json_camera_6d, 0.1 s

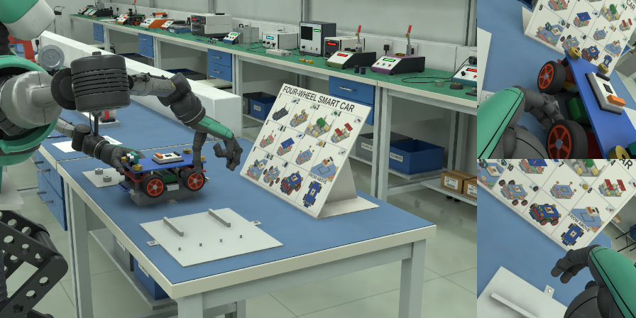R -56 18 1589, 1 96 27, 90 -13 42, 66, tips 15 6 124, 24 87 125, 6 87 125, -10 40 66, -21 39 59. L -284 34 1845, 39 53 -75, -88 -4 -48, 49, tips 13 -11 124, 24 -76 125, 6 -75 125, -10 -43 56, -22 -42 51. Base. Camera 583, -1 -96 -27
{"right": {"position": [-0.056, 0.018, 1.589], "rotation": [-0.443, -0.242, 0.863, 0.896, -0.129, 0.424], "gripper": 0.066, "thumb": [0.015, 0.006, 0.124], "index": [0.024, 0.087, 0.125], "middle": [0.006, 0.087, 0.125], "ring": [-0.010, 0.040, 0.066], "little": [-0.021, 0.039, 0.059]}, "left": {"position": [-0.284, 0.034, 1.845], "rotation": [0.286, -0.844, -0.453, -0.876, -0.039, -0.481], "gripper": 0.049, "thumb": [0.013, -0.011, 0.124], "index": [0.024, -0.076, 0.125], "middle": [0.006, -0.075, 0.125], "ring": [-0.010, -0.043, 0.056], "little": [-0.022, -0.042, 0.051]}, "base": [0.000, 0.000, 0.000]}

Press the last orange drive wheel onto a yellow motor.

{"right": {"position": [-0.056, 0.018, 1.590], "rotation": [-0.443, -0.241, 0.863, 0.896, -0.129, 0.424], "gripper": 0.066, "thumb": [0.015, 0.006, 0.124], "index": [0.024, 0.088, 0.125], "middle": [0.007, 0.087, 0.125], "ring": [-0.010, 0.040, 0.066], "little": [-0.021, 0.039, 0.059]}, "left": {"position": [-0.285, 0.036, 1.843], "rotation": [0.287, -0.844, -0.453, -0.876, -0.039, -0.481], "gripper": 0.035, "thumb": [0.014, -0.025, 0.122], "index": [0.023, -0.069, 0.124], "middle": [0.006, -0.068, 0.123], "ring": [-0.010, -0.043, 0.056], "little": [-0.021, -0.042, 0.051]}, "base": [0.000, 0.000, 0.000]}
